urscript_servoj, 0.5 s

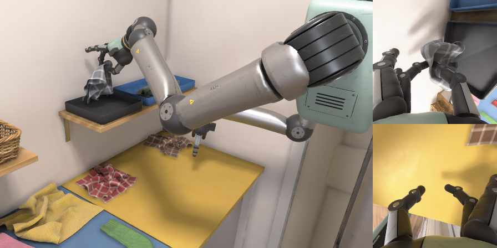R joints 9 -1 -12 91 26 -95 50, 532 -174 919, 9 5 -99, 43 -90 0, 40, tips 0 -30 145, 23 103 129, 0 28 146, -23 102 129. L joints 50 5 -27 81 -27 -79 54, 795 73 1253, 74 0 -67, -67 -1 -74, 1, tips 0 1 144, 23 -77 145, 0 -18 146, -23 -80 145. Torso joints 942. Base. Camera -24 854 1549, 47 -79 -41, -84 -54 8
servoj([0.1612, -0.0207, -0.2018, 1.5911, 0.4545, -1.6574, 0.8770]) # right
rq_move(173) # right
set_thumb([0.000, -0.030, 0.145]) # right
set_index([0.023, 0.103, 0.129]) # right
set_middle([0.000, 0.028, 0.146]) # right
set_ring([-0.023, 0.102, 0.129]) # right
servoj([0.8705, 0.0819, -0.4648, 1.4141, -0.4713, -1.3849, 0.9417]) # left
rq_move(254) # left
set_thumb([0.000, 0.001, 0.144]) # left
set_index([0.023, -0.077, 0.145]) # left
set_middle([0.000, -0.018, 0.146]) # left
set_ring([-0.023, -0.080, 0.145]) # left
set_torso([0.942])
set_base([0.000, 0.000, 0.0000])

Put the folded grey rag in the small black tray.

servoj([0.1602, -0.0203, -0.2024, 1.5928, 0.4547, -1.6580, 0.8772]) # right
set_index([0.023, 0.103, 0.130]) # right
set_middle([0.000, 0.029, 0.147]) # right
servoj([0.8413, 0.1027, -0.5048, 1.4050, -0.4447, -1.3459, 0.9492]) # left
rq_move(255) # left
set_thumb([0.000, -0.018, 0.133]) # left
set_middle([0.000, 0.012, 0.131]) # left
set_base([0.000, 0.000, 0.0002])
